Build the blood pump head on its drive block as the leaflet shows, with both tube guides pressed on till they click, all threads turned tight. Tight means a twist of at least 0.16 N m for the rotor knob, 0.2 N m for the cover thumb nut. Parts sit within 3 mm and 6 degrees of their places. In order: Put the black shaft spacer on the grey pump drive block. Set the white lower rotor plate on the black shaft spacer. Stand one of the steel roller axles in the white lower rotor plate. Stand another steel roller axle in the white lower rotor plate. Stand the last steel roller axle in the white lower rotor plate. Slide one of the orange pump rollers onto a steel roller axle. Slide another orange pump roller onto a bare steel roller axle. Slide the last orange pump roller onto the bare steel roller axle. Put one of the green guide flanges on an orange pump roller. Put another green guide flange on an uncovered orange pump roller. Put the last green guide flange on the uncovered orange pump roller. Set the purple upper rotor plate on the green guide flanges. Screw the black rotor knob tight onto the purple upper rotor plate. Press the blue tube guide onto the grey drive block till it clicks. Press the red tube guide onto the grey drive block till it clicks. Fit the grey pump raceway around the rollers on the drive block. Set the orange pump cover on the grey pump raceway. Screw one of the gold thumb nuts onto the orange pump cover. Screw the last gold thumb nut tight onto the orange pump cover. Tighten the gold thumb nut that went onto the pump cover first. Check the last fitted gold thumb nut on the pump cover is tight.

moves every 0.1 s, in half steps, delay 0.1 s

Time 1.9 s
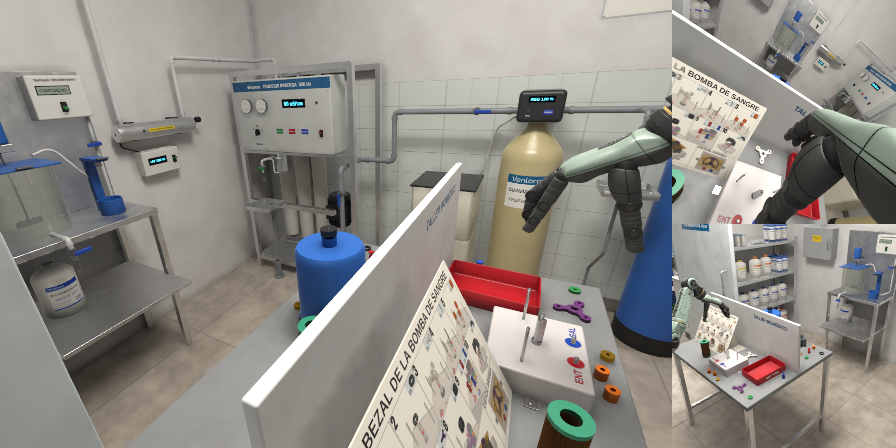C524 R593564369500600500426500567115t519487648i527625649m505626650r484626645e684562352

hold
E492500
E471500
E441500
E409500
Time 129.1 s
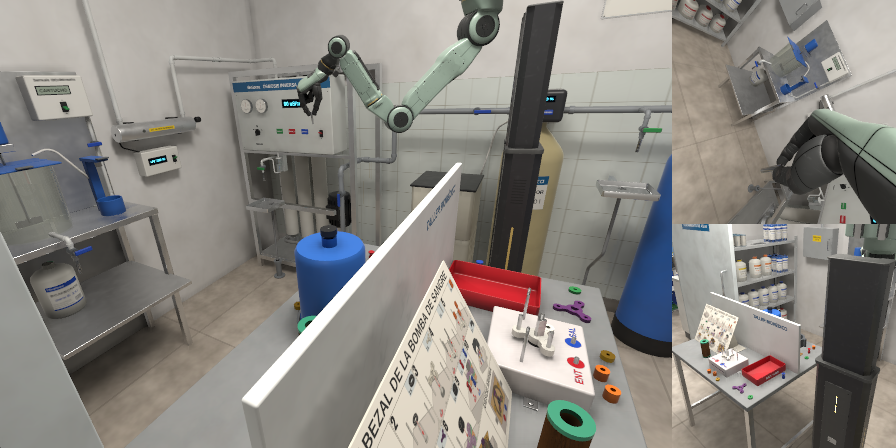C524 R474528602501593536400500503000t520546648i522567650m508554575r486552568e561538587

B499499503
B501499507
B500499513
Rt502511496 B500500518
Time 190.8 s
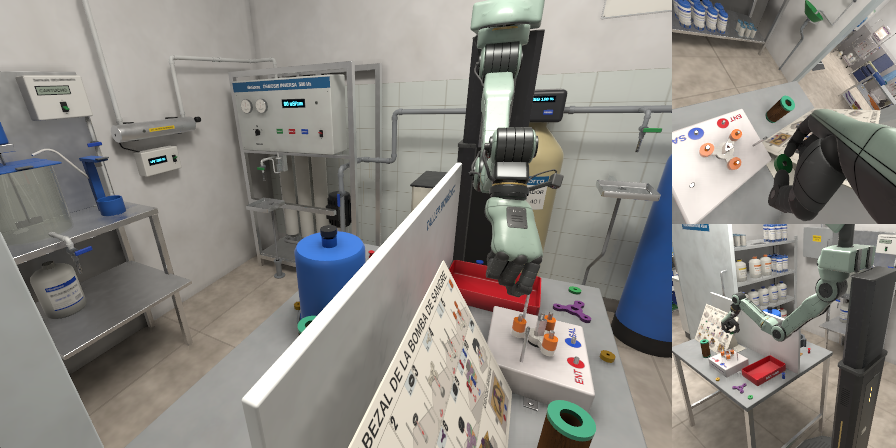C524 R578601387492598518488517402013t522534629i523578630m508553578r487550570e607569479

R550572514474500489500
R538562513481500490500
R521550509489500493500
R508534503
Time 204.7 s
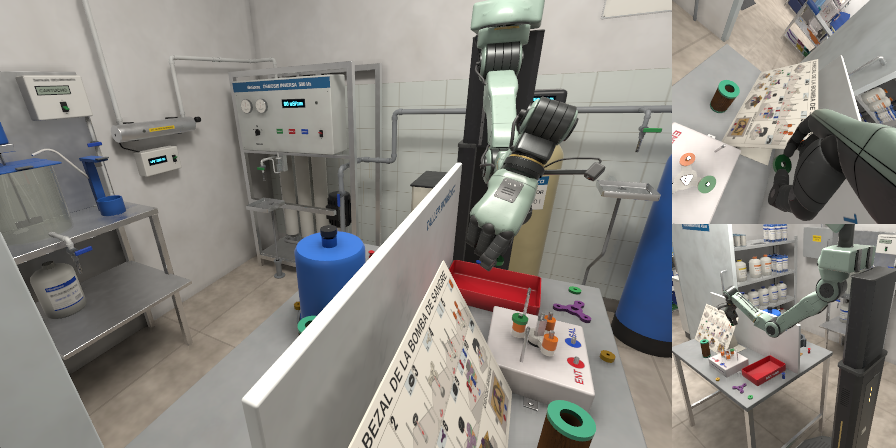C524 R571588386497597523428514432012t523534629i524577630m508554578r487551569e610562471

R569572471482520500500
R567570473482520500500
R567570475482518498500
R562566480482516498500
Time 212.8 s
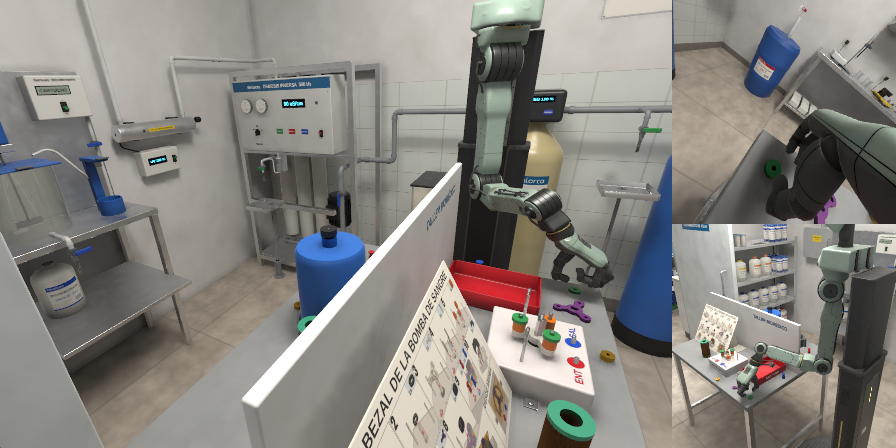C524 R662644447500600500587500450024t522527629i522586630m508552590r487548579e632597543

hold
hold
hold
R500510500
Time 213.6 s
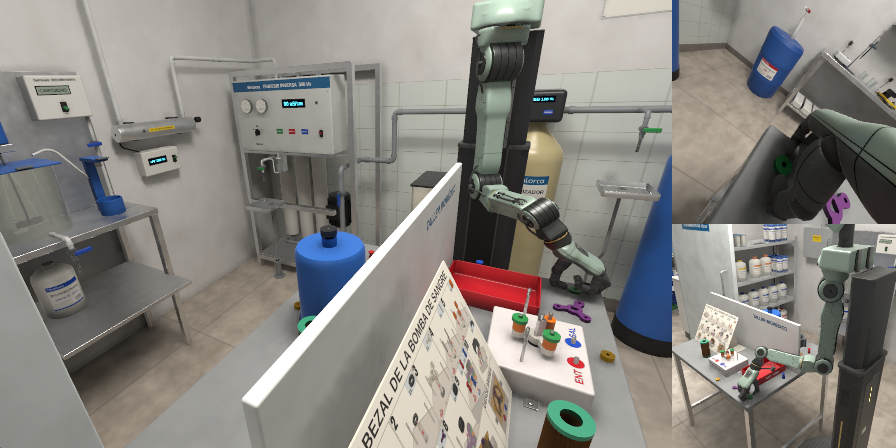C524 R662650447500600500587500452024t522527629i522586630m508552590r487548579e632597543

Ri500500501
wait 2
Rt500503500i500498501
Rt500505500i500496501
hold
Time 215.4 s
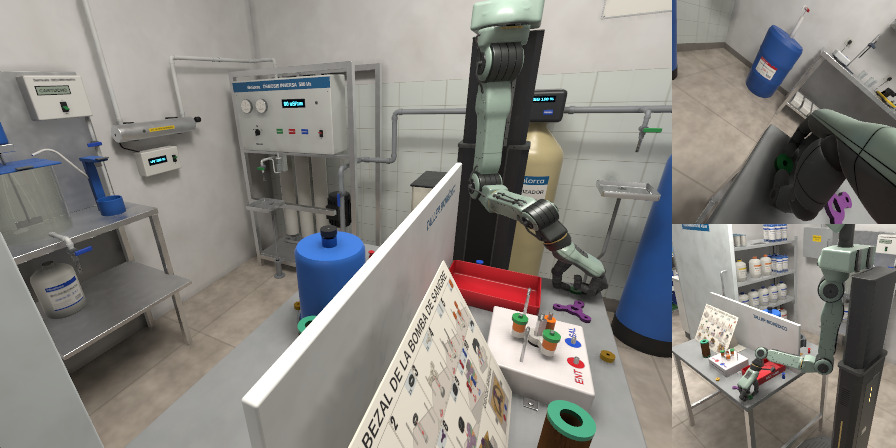C524 R662650447500600500587500451012t522534628i523578630m508552584r487549574e632597543

R500496500m500500496r500501497
R500482500
R493464491i501495498m500501497r500501498
R479454474
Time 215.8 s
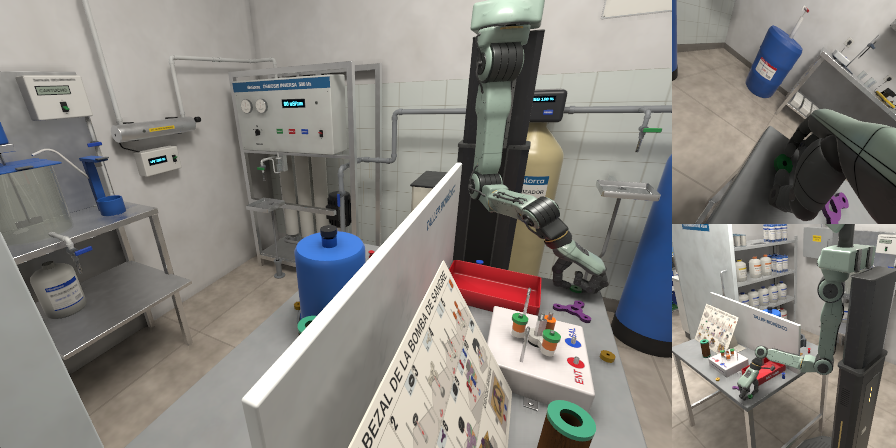C524 R662648447500600500587500451012t522534628i523578631m508552580r487549571e632597543

R462454456502498502500t500503499r500501498
R448458438
R438462427502500502500
R434462424502500502500
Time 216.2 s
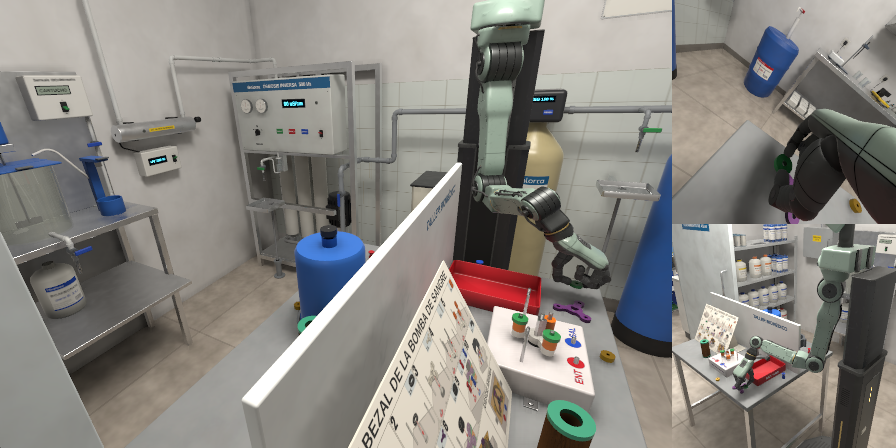C524 R653638436500600501588501452012t522534629i524577630m508553578r487551569e631596532

R434462424502498502500
R434460424
R434460426500498502500
R436460425502498502500
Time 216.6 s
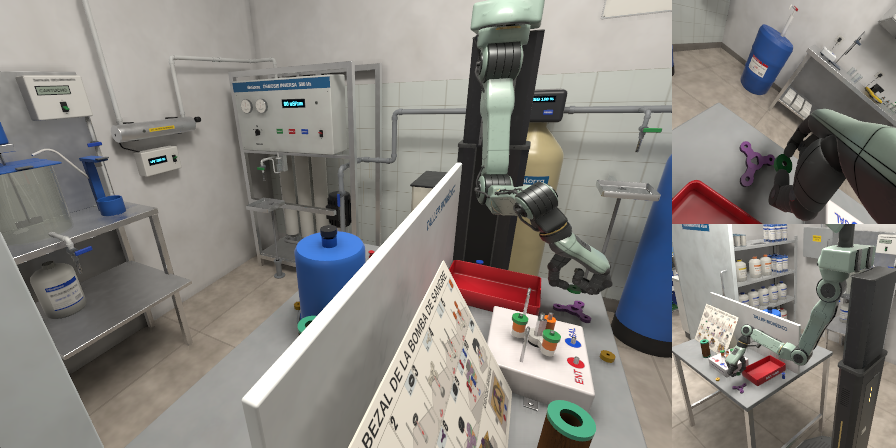C524 R638629419499600502588502453012t522534629i524577630m508553578r487551569e626591512

R436460425502500504500
R436460425
R435462428
R427464432
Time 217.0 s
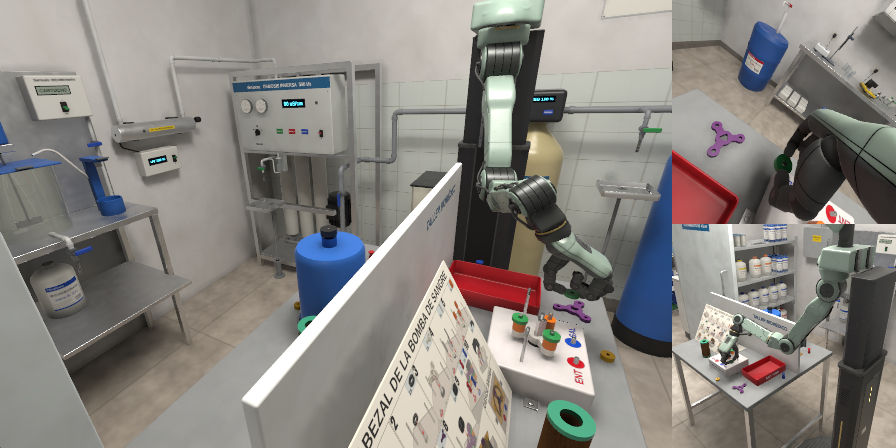C524 R624621402498600504588504453012t522534629i524577630m508553578r487551569e618581493

R424470443496502499500
R426480453494504497500
R439498467494504499500
R466518482
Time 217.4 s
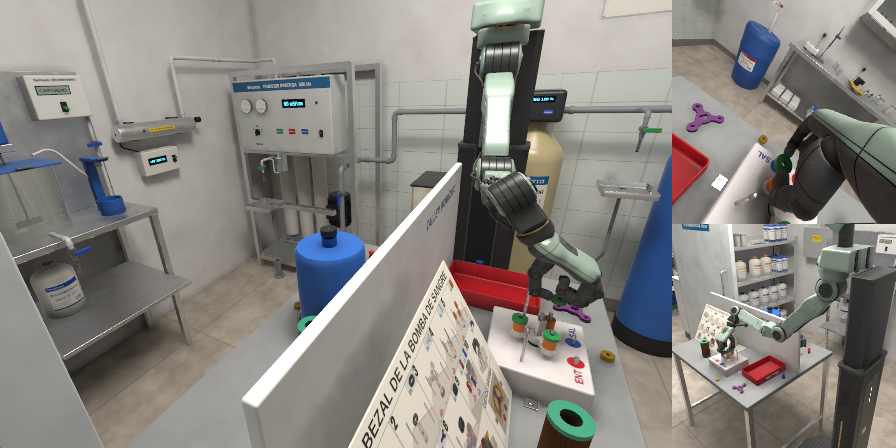C524 R607615389500600502587501451012t522534629i524577630m508553578r487551569e608570480

R487524494
R498514498498500500500
hold
R500500502
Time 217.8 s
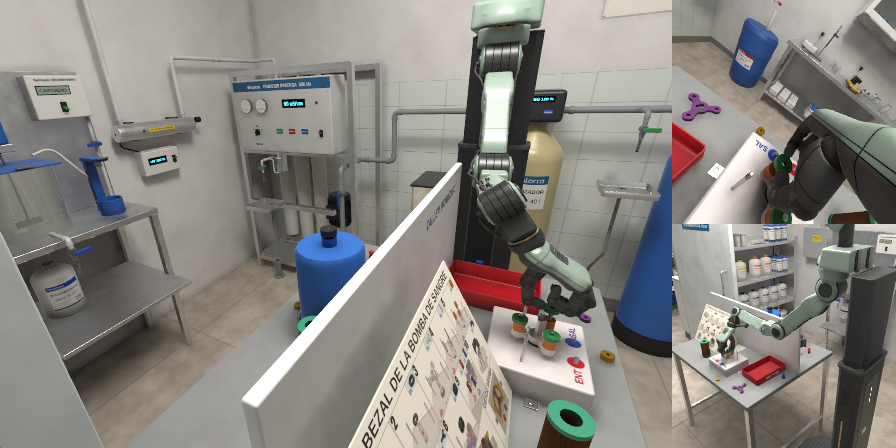C524 R604619388500600500587500451012t522534629i524577630m508553578r487551569e606567478

hold
hold
R502504500498500500500
R502508500
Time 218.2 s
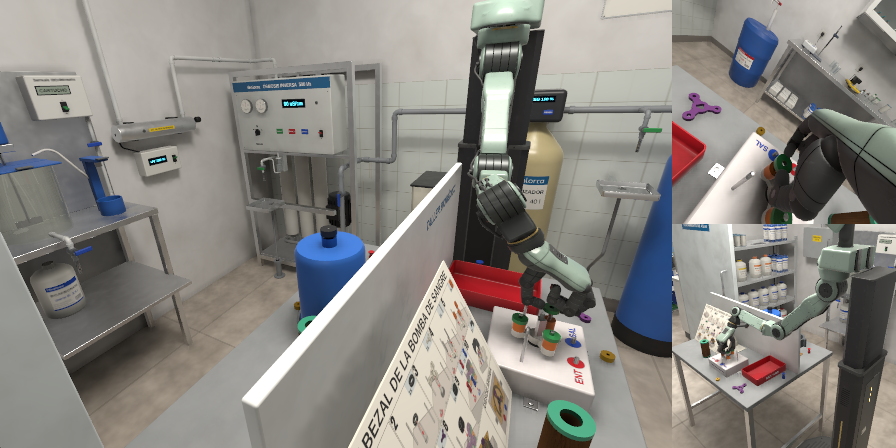C524 R604619388500600500587500451012t522534629i524577630m508553578r487551569e606567478

R502508502
R500508500
R500510500
R500510500
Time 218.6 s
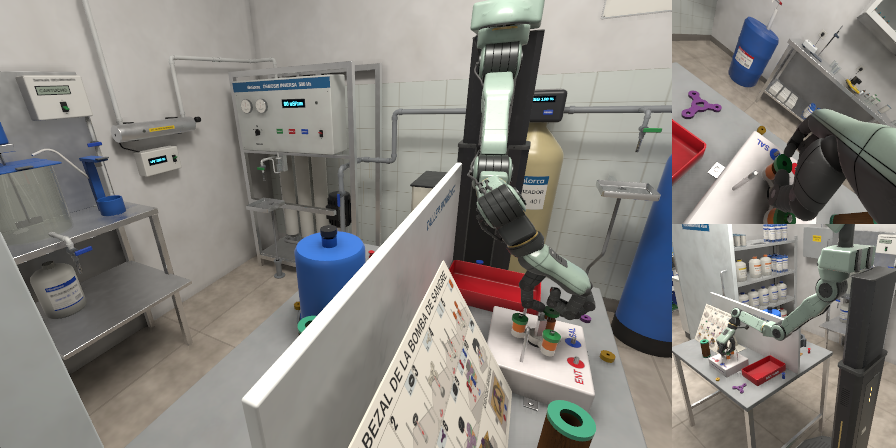C524 R605621388500600499587500451012t522534629i524577630m508553578r487551569e606568479

R500514500
R500514500
R500510500
hold
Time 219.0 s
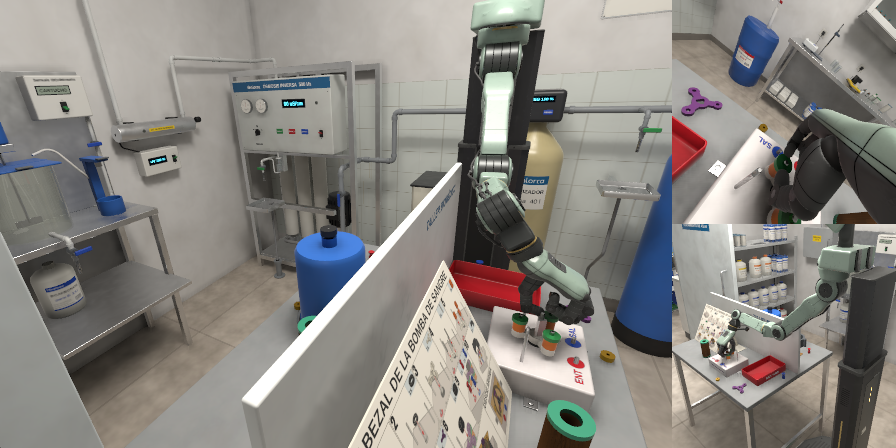C524 R605624388500600499587500451012t522534629i524577630m508553578r487551569e606568479

hold
hold
Rt500502499i500497499
Rt500501500i500499500
Rt500499500i500501500
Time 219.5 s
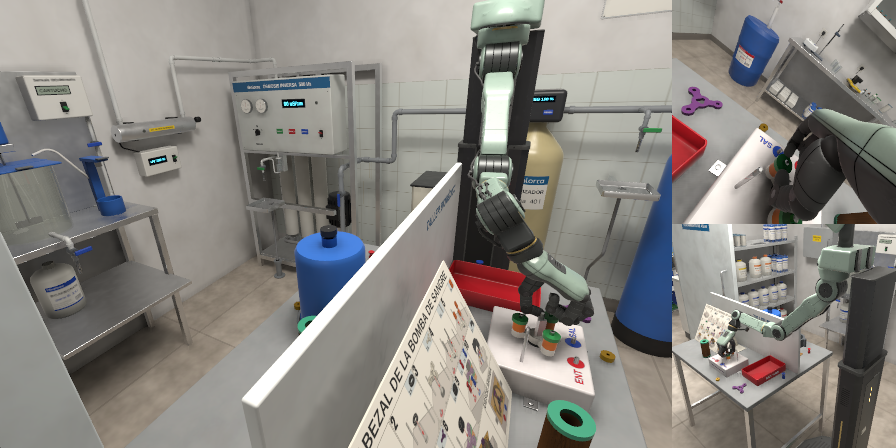C524 R605624388500600499587500451012t522534629i523577630m508553578r487551569e606568479

hold
Rt500499500
Rt500499500i500501500
Rt500496500i500503500
Rt500493500i499508500m500500503r500499503
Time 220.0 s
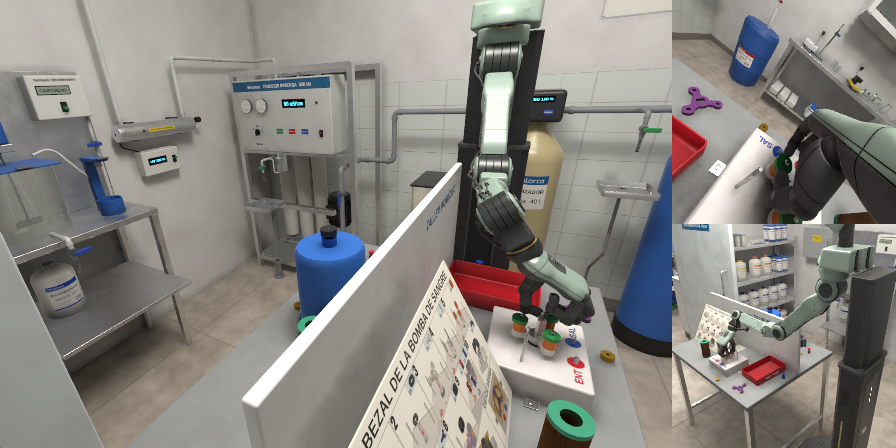C524 R605624388500600499587500451015t522532629i523579630m508553578r487551569e606568479

Rt500495500i499506500m500500507r500499506
Rm500499508r500498507
Rm500500507r500499506
Rm500500505r500499505
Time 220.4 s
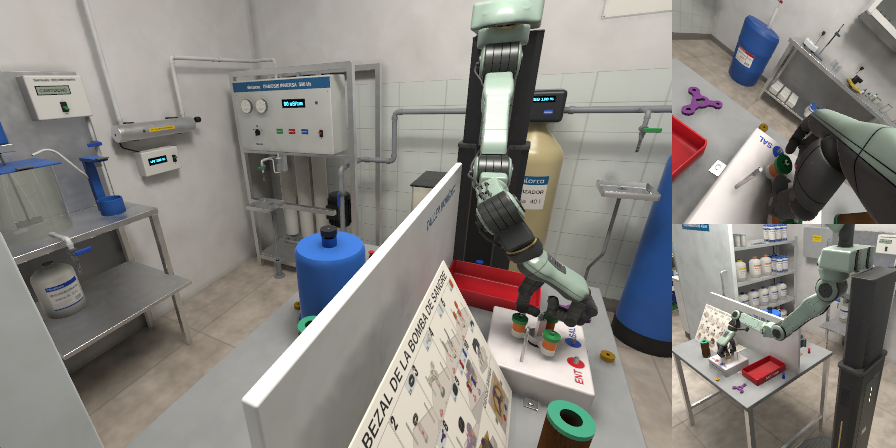C524 R605624388500600499587500451023t522527629i522586630m508552585r487549576e606568479

Rr500500503
hold
hold
R500484502502502500500t500504500i500496500
R504466503504504498500t500505500i500495500
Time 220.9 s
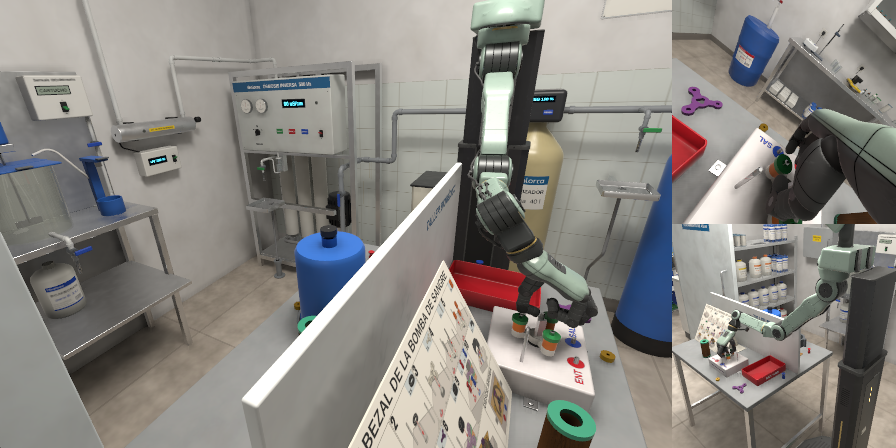C524 R605624388500600499587500451024t522527629i522586630m508552589r487548579e606568479

R511460507505512495500
R518464514509520495500t500503500i500498500
R523474521510526497500i500499500
R526484527508530497500t500500499i500497499
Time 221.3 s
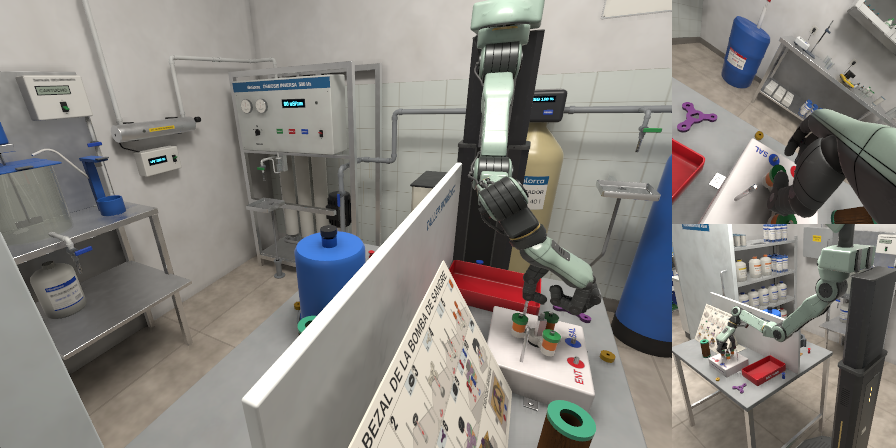C524 R607616390503600504582500443016t522531629i523581631m508552589r487548579e607570481

R526500529504534498500t501507497i502490496m500500497r500500497
R522516530500534498500t500499500i500499500m499500500r500500501
R518536528498532496500t500499501i499503502r500500501
R513550525498532496500i499506502m500500502
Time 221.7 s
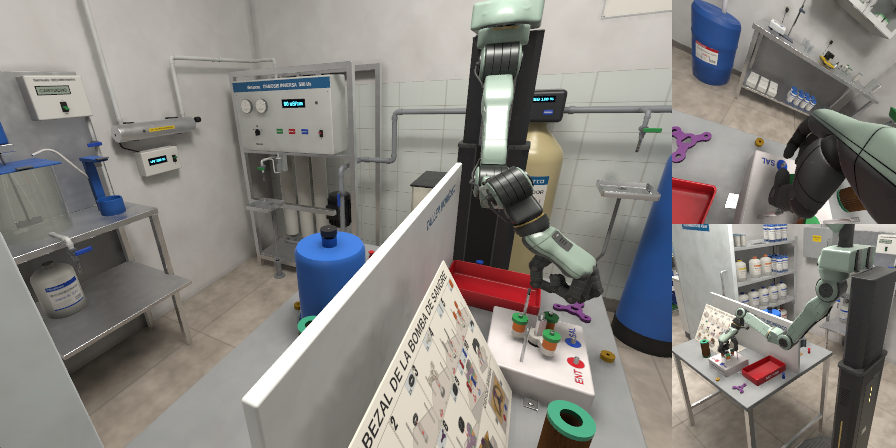C524 R612616396506600505565500424009t522536627i524574628m508552588r487548578e613580491

R513548527498534500500
R513536527497532506500
R513526525497530508500
R509520521497528510500
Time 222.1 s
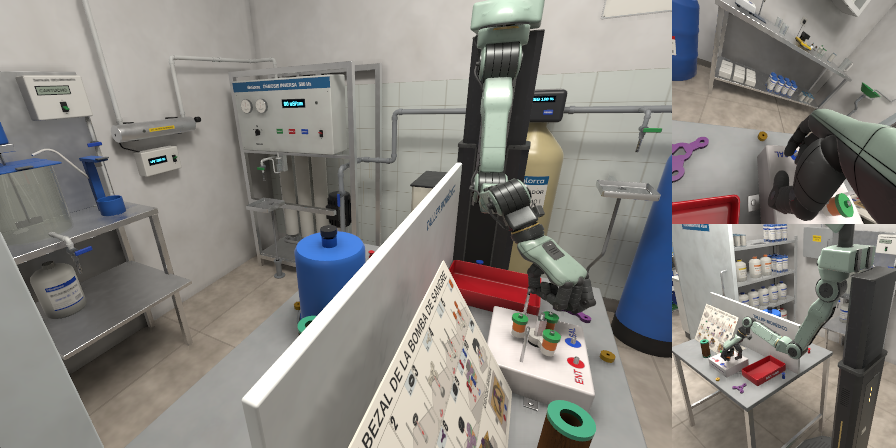C524 R615625402506600502544499410015t522533629i523580630m508552589r487548580e619588506

R504518514497522508500
R501516508499516506500
R500508502500510504500
R500502500
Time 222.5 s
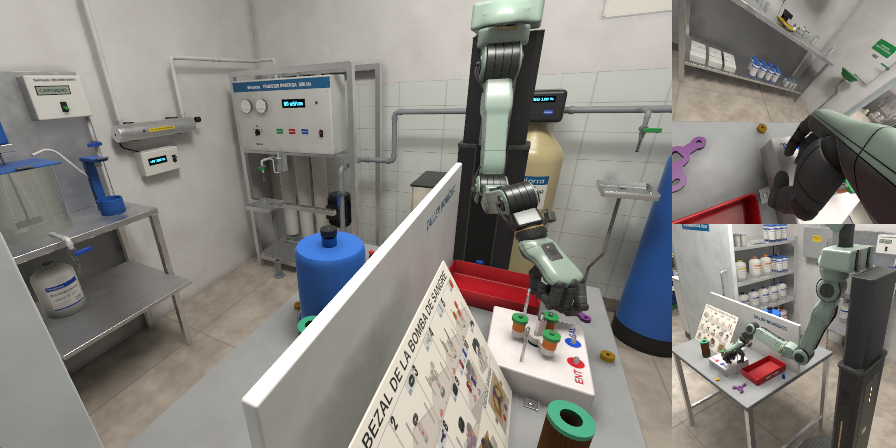C524 R616629405500600500528500404015t522533629i523580630m508552589r487548580e624592514

hold
hold
R502500500 B499499504
B495499512
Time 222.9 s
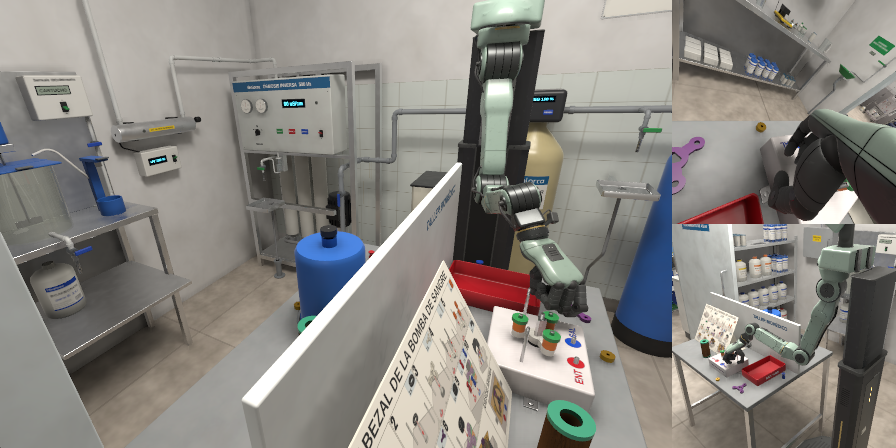C524 R617630405499600500526500403015t522533629i523580630m508552589r487548580e624592514

B491499519
B492499515
B495499504
B490499499
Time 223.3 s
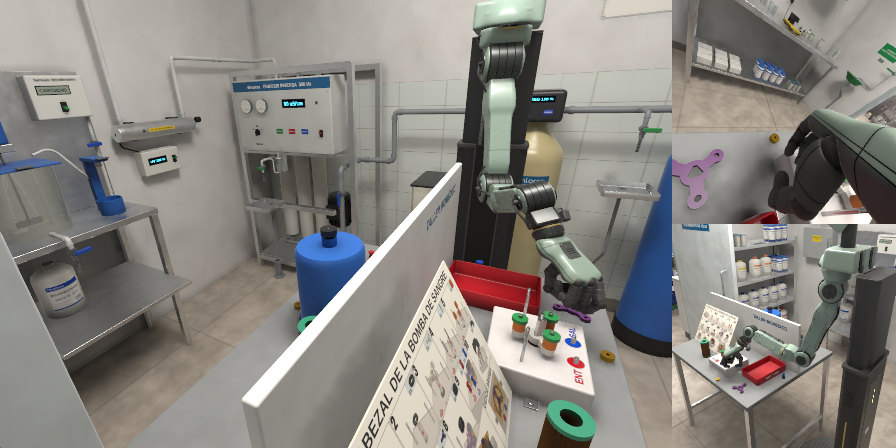C524 R627629407499600500531500405015t522533629i523580630m508552589r487548580e628592516

B477499499
B465500495
R505492510498500500500 B458500490
R502494508 B458500491
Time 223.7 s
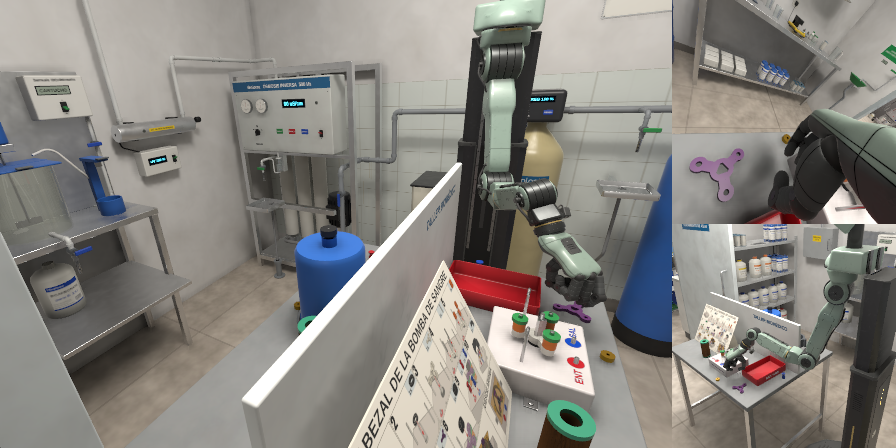C524 R633630416500600500532500405015t522533629i523580630m508552589r487548580e633592524

B465500491
B476501492
B491501488
B498501484
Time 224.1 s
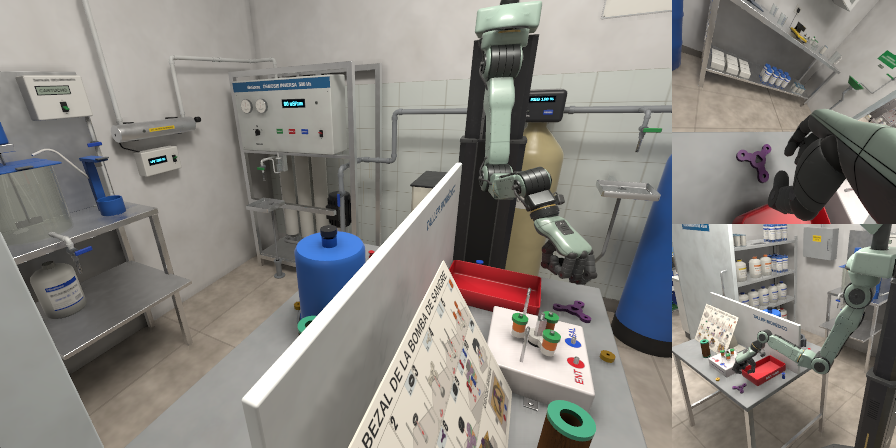C524 R638628432499600499531499405015t522532629i523580630m508552589r487548580e639591538

B496501481
B494501479
B496501485
hold
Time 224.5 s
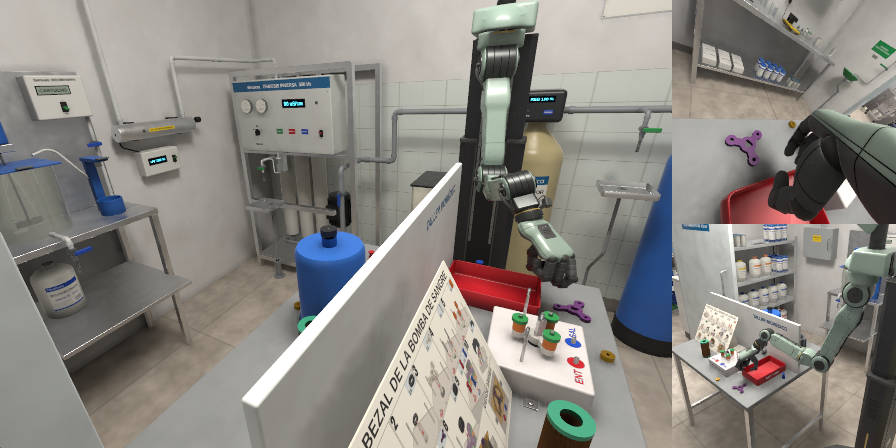C524 R628629433500600499526499403015t522532629i523580630m508552589r487548580e637591540

hold
hold
hold
hold
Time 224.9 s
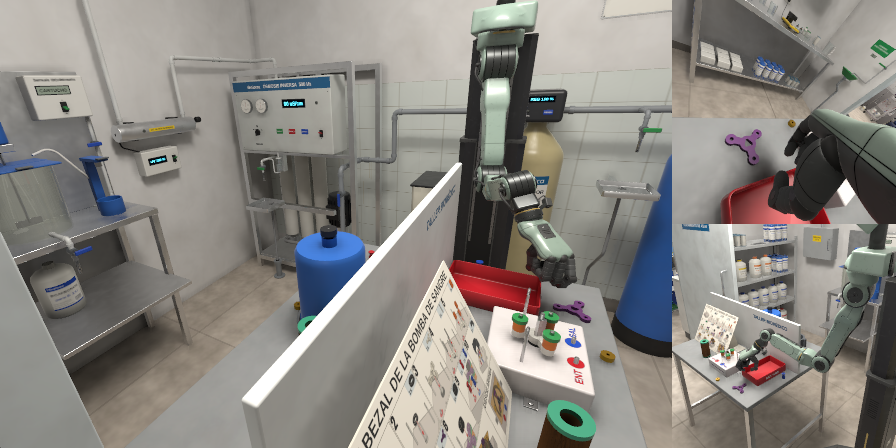C524 R629630432500600500526500403015t522532629i523580630m508552589r487548580e637591541

hold
hold
hold
hold
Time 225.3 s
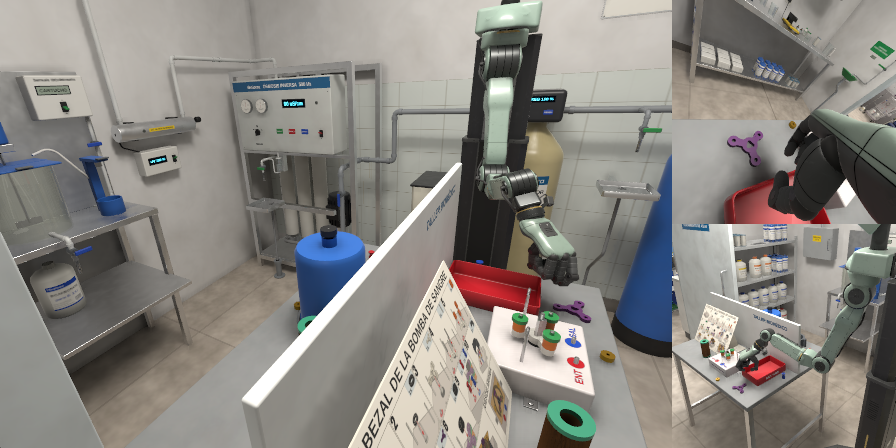C524 R630629433499600499526500403015t522532629i523580630m508552589r487548580e637591540

R498510496500508500500 B500500500
R509516495500516500500
R519522492500522500500
R525526489500528500500
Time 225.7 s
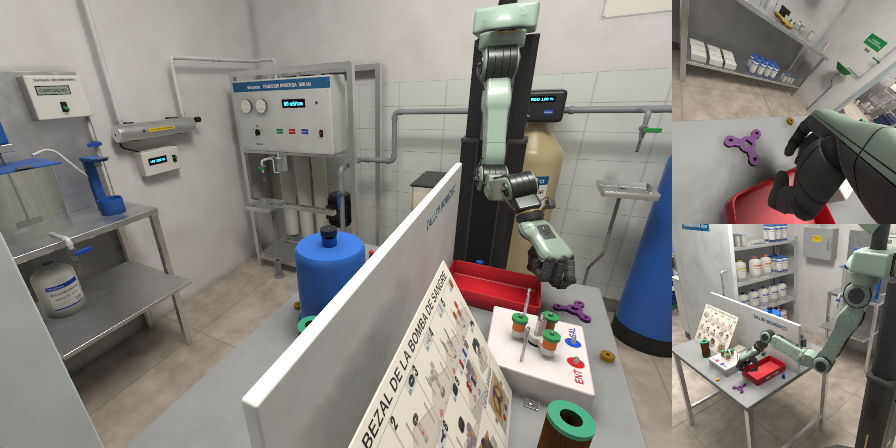C524 R630631432500600499518499402015t522532629i523580630m508552589r487548580e638592541

R525532491502534500500
R525532491502536500500
R523532489500536502500
R521534489500536502500
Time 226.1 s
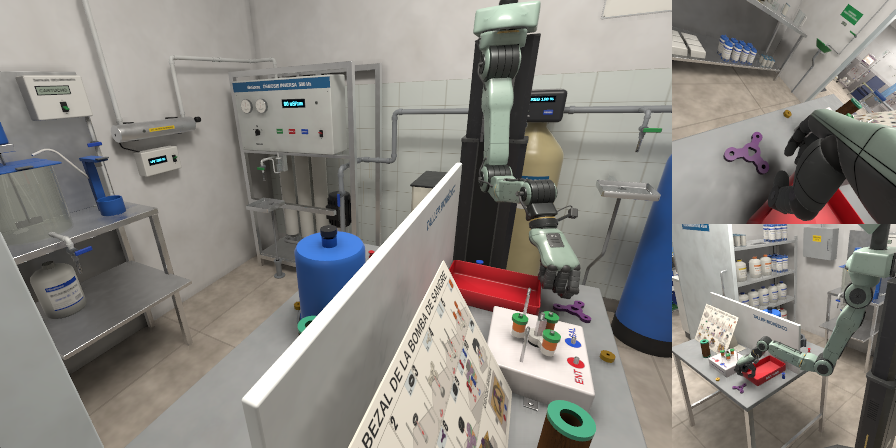C524 R636637431500600501491501400015t522532629i523580630m508552589r487548580e641592543

R519532490500534500500
R515530488498530498500
R511528491498522500500
R509528495500514500500
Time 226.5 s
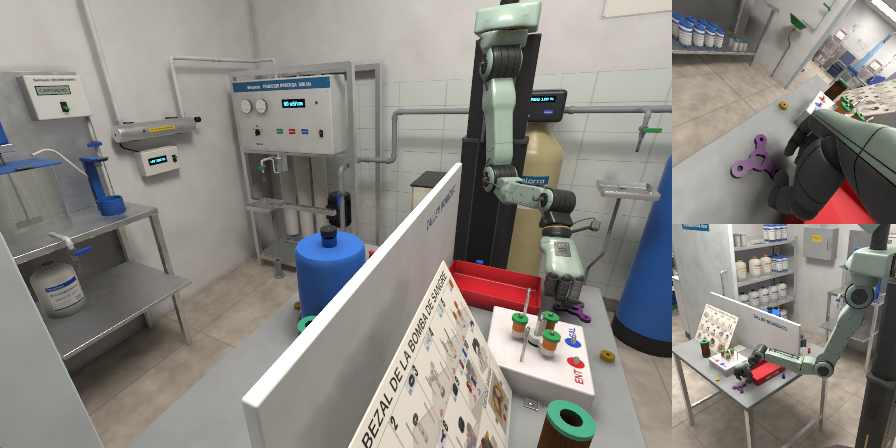C524 R639643429501600500467500406015t522532629i523580630m508552589r487548580e644592543

R507518495500506500500
hold
R500504498
hold
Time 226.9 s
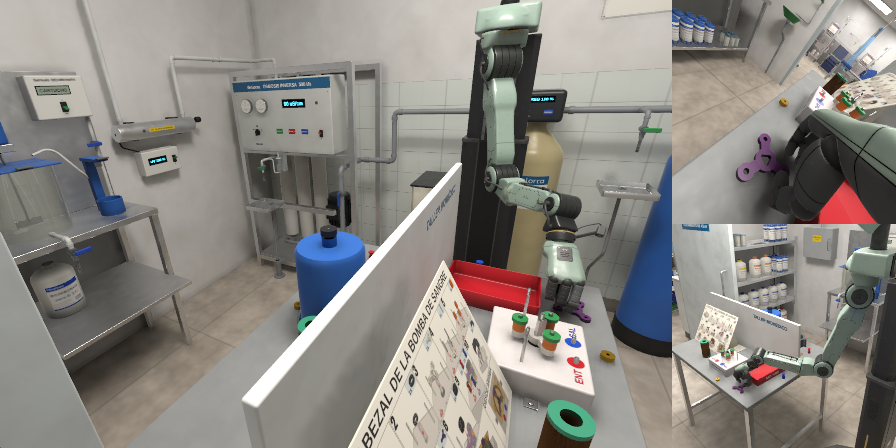C524 R641646428500600500463500407015t522532629i523580630m508552589r487548580e645592542

hold
hold
R499506496
R499508494
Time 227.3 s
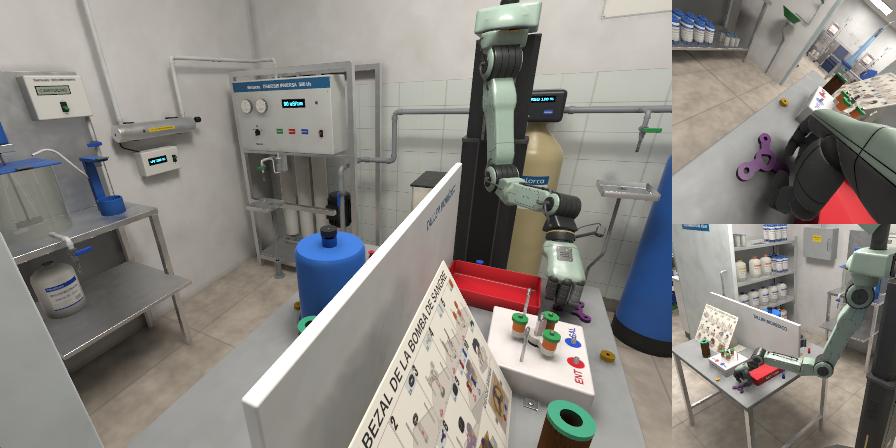C524 R641646429500600500463500407015t522532629i523580630m508552589r487548580e645592542

hold
hold
R502514498500502500500
R502524498
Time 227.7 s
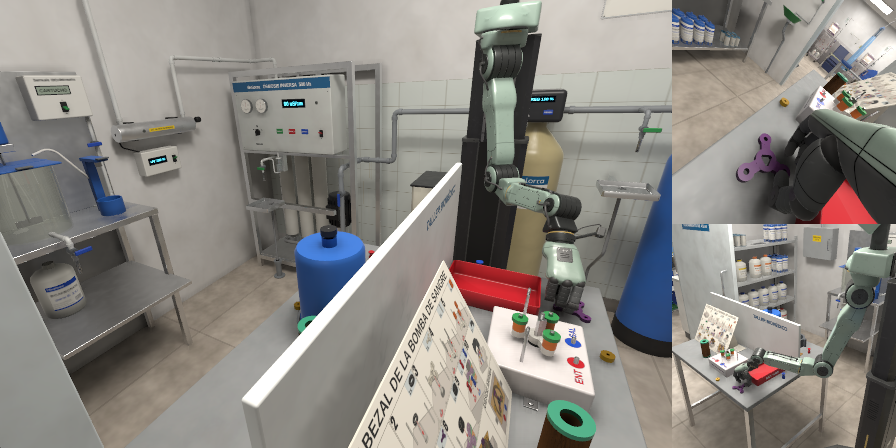C524 R641646428500600500463500407015t522532629i523580630m508552589r487548580e645592542

R502528498
R502524498
R502516498
hold
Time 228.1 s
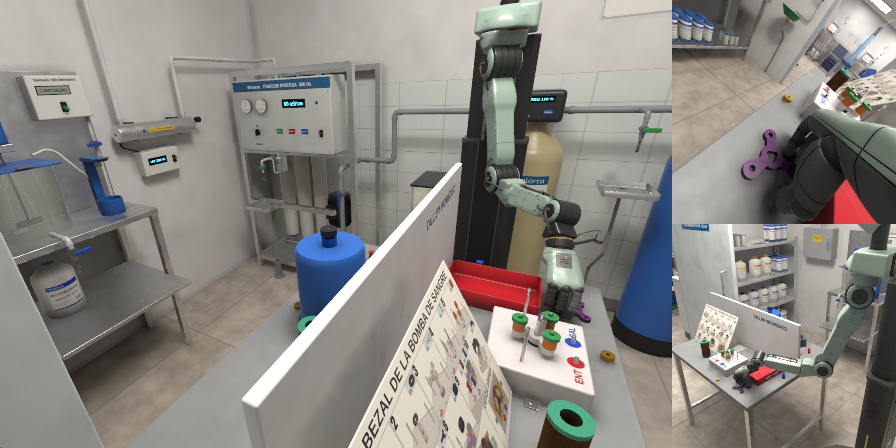C524 R641650428500600500462500407015t522533629i523580630m508552589r487548580e645592542

Ri500500501
hold
Rt501502500i500499501
Rt500505500i500496501
hold
Ri500496501
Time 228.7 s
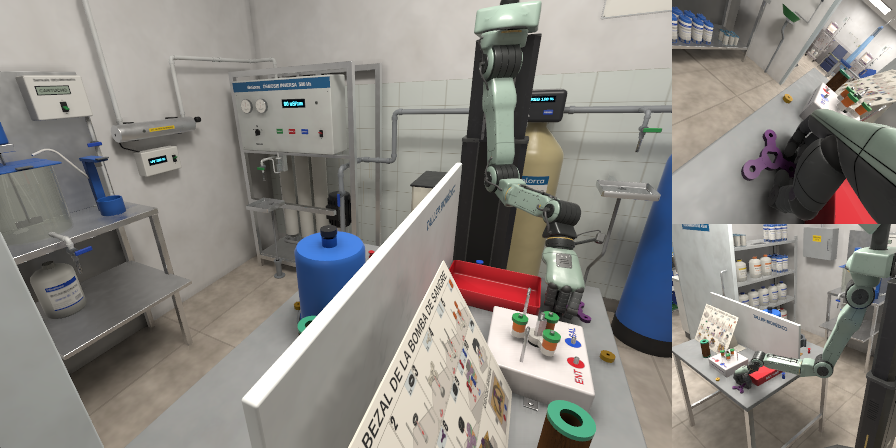C524 R641650428500600499462499407012t522534629i523578630m508552589r487548580e645592542

Ri500496501
Rt500501500i500496501
Rt500502500i500496501
Rt500503500i500496501
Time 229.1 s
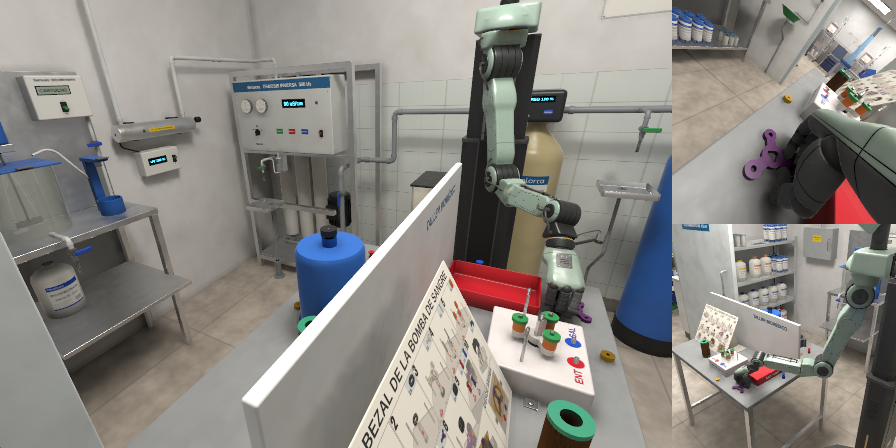C524 R641650428500600499462499407006t522538629i524573630m508552589r487548580e645592542

Rt500499500i500499501
Rt500501499i500498499m500500499r500500499
Rt501505497i501496497m500500496r500500497
Rt501508497i501493497r500500496
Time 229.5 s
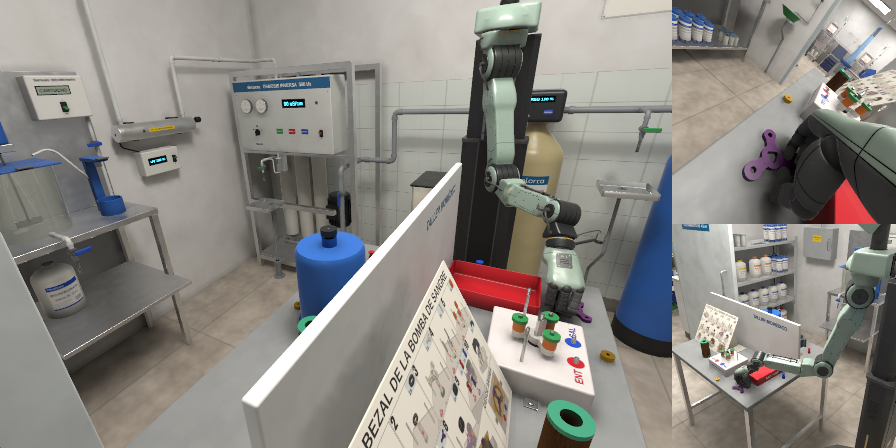C524 R641650428500600499462499407004t522538628i524570630m508552589r487548579e645592542

Rt501507497m500500496
Rt501508497m500500496r500500497
Ri501492497m500500496r500500497
Rm500500496r500500497
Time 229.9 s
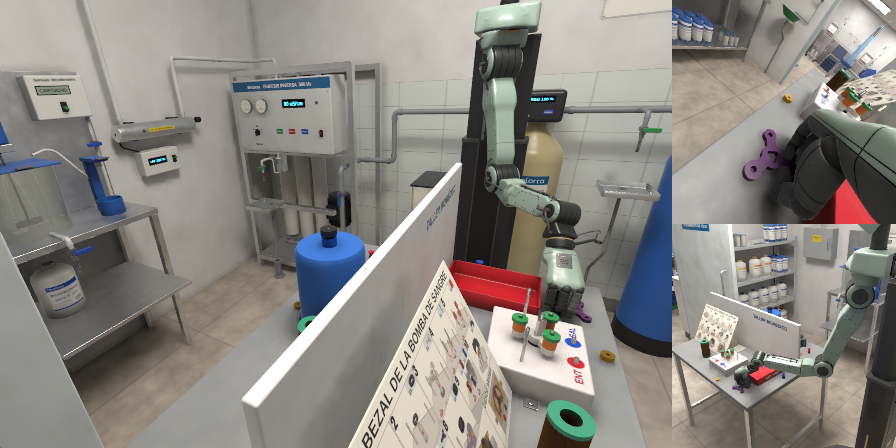C524 R641651428500600499462499407003t522539628i524570629m508553583r487549575e645592542

Rm500500496r500501497
R500508500m500500496r500501497
R500494500
R498478498t501509497m500501497r500501497
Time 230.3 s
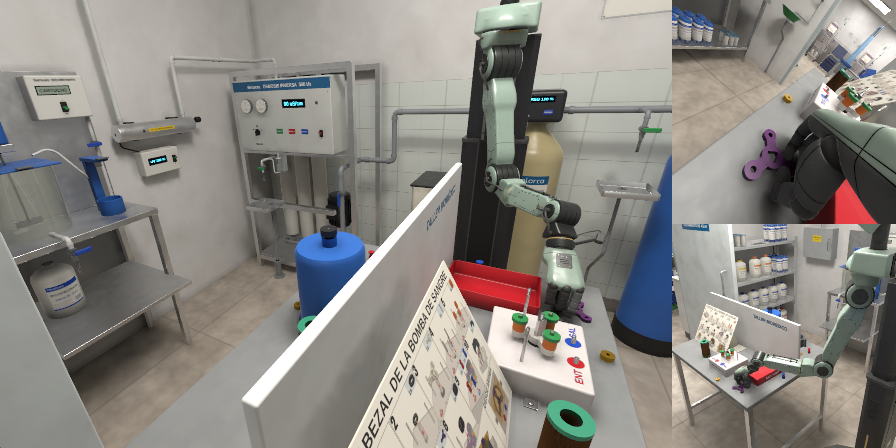C524 R641650428500600499462500407003t522539628i524570630m508553578r487549571e645592542

R488460483502504500500t501506498i501495498
R476452467506508499500t501504498i501496498r500501498
R459452449508512499500r500502499
R445454434510518499500t501505498i501495498
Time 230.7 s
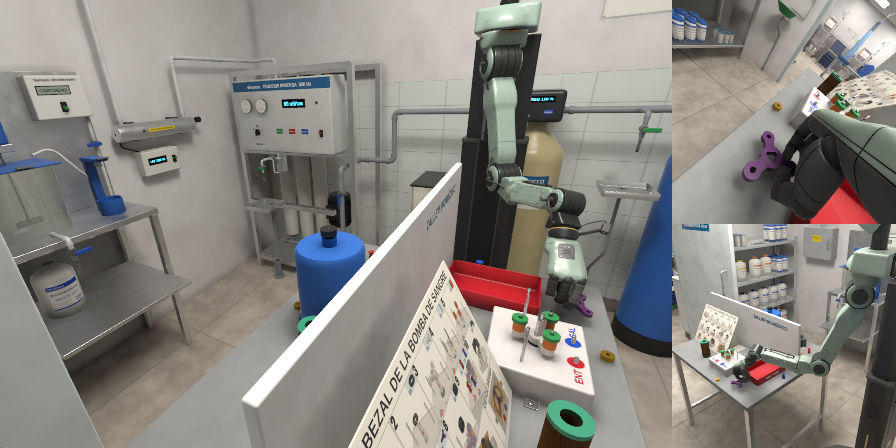C524 R637640424501600502458502409004t522539628i524570630m508554576r487551568e645591537

R438452429512520496500
R437448430510520497500t501506498i501494497
R439448431510518499500t501507497i501493496
R439450431508518501500t500508497
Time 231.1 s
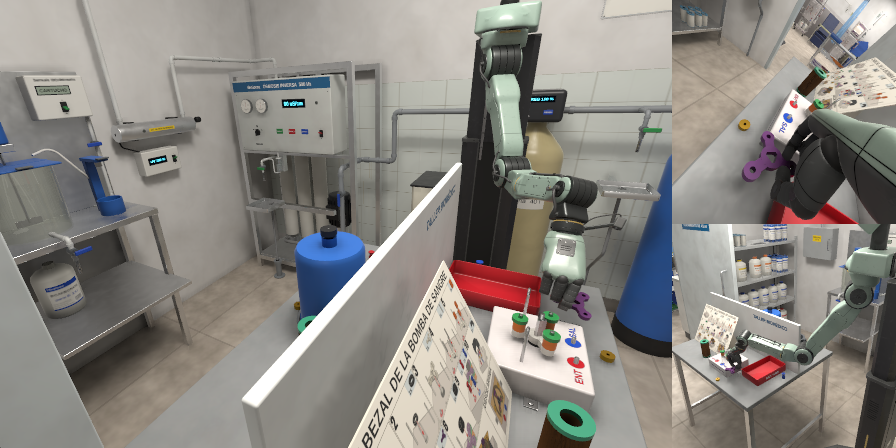C524 R624629409504599510445510417003t523539628i525570630m508554576r487552568e641580517

R433450436502516504500i501492496
R428452443497512504500t501509497
R421458450490502503500i502491496
R417464454486490504500
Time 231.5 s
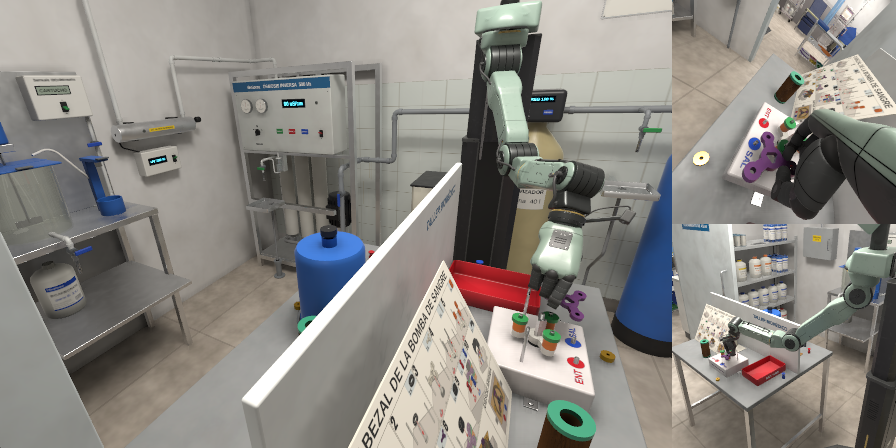C524 R609617396504599510437510423003t522540628i524570630m508554576r487552568e635566500

R420476458484484504500
R431488463484482504500
R454512474490486503500
R480528484494492503500
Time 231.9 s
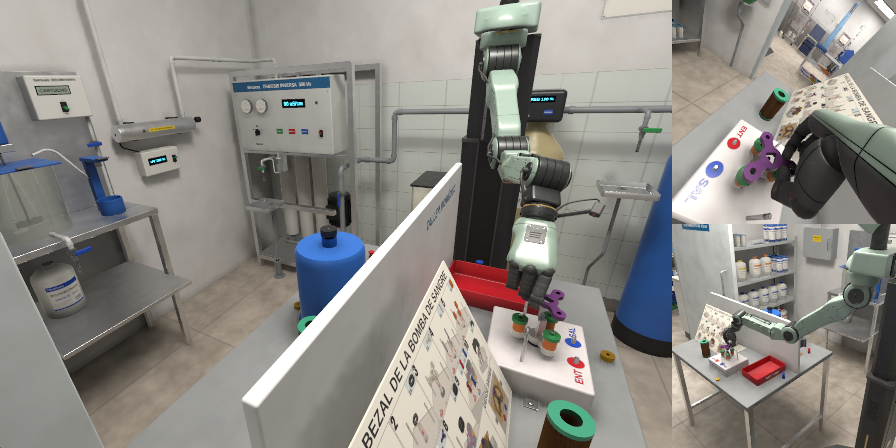C524 R592612388501600501446501416003t522540628i525570631m508554576r487552568e626560497

R497526492
hold
hold
R505504495
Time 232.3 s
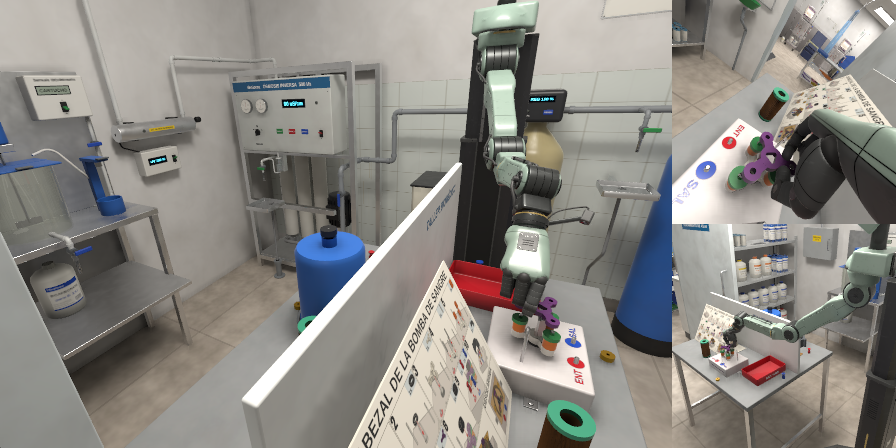C524 R590615388500600499448499415003t522540629i525570631m508554576r487552568e625560497

R505504495498500500500
R507504495494502499500
R509504495490504497500
R507504495487506496500
